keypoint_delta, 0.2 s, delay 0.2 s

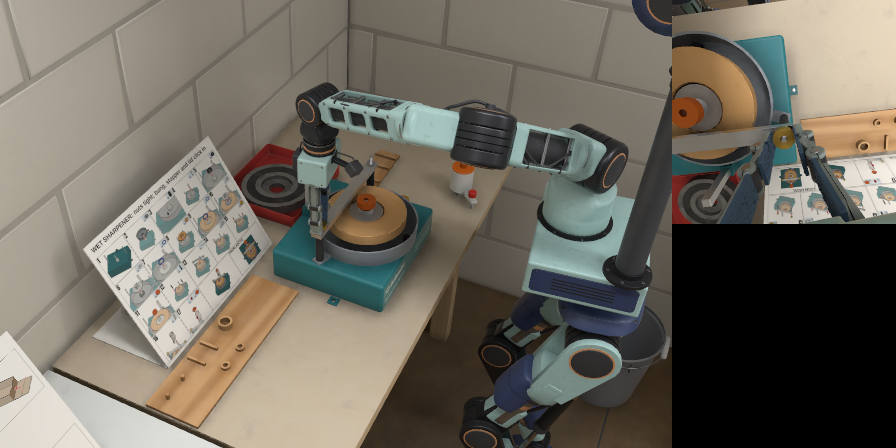R -28 1057 1267, -1 100 1, -31 0 -95, 28. Base. Camera 2032, 0 64 76, 100 -1 0

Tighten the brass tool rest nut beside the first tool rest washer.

R501501500504501513494501486 B500500500
